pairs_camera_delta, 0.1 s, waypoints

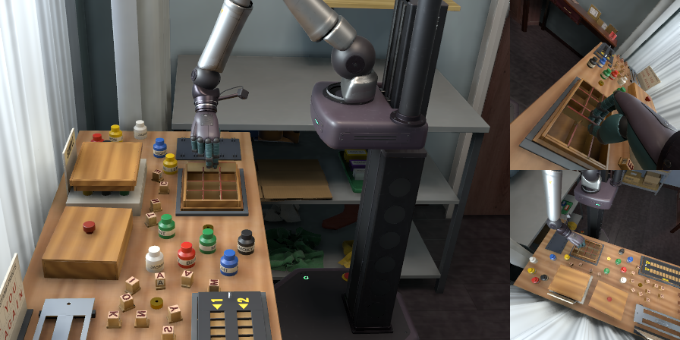R -117 -19 1690, -3 91 41, 8 41 -91, 0, tips 15 40 124, 23 53 125, 6 53 125, -10 43 56, -21 39 53. Base. Camera 1693, 5 -87 -50

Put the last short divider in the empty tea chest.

position x=-1 y=+7 z=+4 rotation rx=+0.4 ry=+0.2 rz=+0.5 thumb thumb_x=+2 thumb_y=+16 thumb_z=-6 index index_x=-2 index_y=-8 index_z=-3 middle middle_x=-1 middle_y=-7 middle_z=-4 ring ring_x=+0 ring_y=+0 ring_z=-1 little little_x=+1 little_y=+0 little_z=+0 | base forward=+0 left=+0 turn_left=+0.0
